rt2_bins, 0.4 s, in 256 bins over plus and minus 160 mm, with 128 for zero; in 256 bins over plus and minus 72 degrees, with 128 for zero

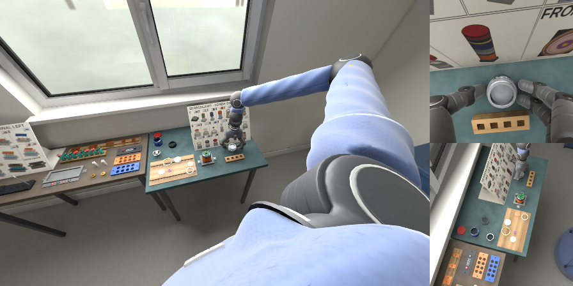R 599 -528 23, 0 0 -100, -50 -87 0, 61, tips 0 -42 168, 15 42 170, -15 41 170. Head -35 46. Camera 121 -55 764, 57 -39 -72, -57 -82 0

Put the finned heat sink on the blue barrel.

0 127 128 125 128 128 128 153 128 128 128 128 128 128 128 128 128 128 128
